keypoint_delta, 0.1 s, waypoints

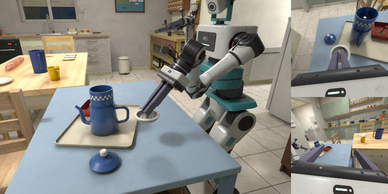R 130 52 1414, -81 19 -55, -48 31 82, 128. L 4 290 592, -62 75 -22, -33 0 94, 11. Camera 1254, 0 38 93, 100 0 0

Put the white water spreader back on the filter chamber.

R500500500 L464435515501500495494500514
